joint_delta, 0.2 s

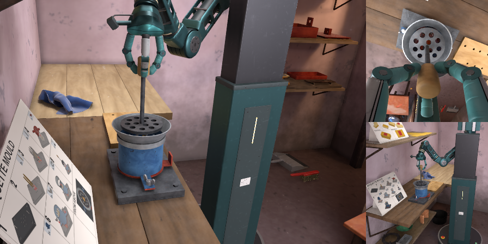R joints -116 43 100 28 -110 154, -183 424 321, 1 0 -100, 94 -34 1, 25, tips 0 -20 151, 20 11 152, -17 10 152. Torso joints 754. Base. Camera -979 740 539, 80 -45 -39, -46 -89 8

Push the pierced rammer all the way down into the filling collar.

R498475497493527488485t500524486i468483478m532482477 B500500500
